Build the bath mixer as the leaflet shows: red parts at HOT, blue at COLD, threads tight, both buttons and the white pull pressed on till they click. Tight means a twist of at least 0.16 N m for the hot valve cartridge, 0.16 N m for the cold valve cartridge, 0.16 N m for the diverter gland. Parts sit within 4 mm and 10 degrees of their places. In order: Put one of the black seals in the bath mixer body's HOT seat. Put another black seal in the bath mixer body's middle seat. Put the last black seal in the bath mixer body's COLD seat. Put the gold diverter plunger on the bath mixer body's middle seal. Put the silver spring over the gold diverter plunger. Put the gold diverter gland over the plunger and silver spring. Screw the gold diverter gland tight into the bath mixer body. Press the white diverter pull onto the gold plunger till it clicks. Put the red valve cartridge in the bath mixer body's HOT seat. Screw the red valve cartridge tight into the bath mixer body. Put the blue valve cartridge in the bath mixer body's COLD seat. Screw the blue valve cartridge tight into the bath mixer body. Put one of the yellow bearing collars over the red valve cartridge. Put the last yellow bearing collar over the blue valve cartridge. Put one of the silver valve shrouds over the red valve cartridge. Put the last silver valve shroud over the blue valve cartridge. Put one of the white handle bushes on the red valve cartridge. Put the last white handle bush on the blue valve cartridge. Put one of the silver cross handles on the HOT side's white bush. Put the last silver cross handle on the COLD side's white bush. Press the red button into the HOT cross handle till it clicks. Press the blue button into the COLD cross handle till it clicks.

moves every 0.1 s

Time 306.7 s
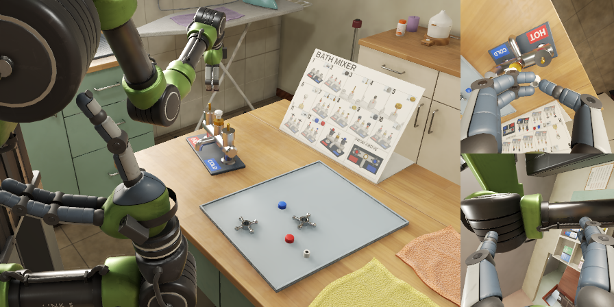C532 R454567355428431495431572494126t500425646i512574647m488574647e397610350 L488654591500600493506507600004t500511630i512489631m488490631e457622500

L484518508
L495516502
L499510499
hold
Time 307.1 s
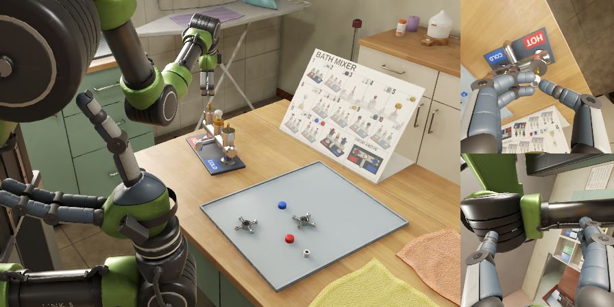C532 R454567355428431495431572494126t500425646i512574647m488574647e397610350 L485660593500600493505507600004t500511630i512489631m488490631e456623500

hold
hold
hold
L500503499501500498500
L500508499501500496500
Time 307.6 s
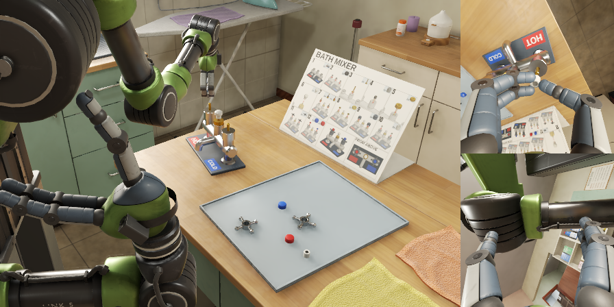C532 R454567355428431495431572494126t500425646i512574647m488574647e397610350 L485660593501600493505507600004t500511630i512489631m488490631e456623500

L500514499500500495500
L500516500500500496500
L499518499
L500519499
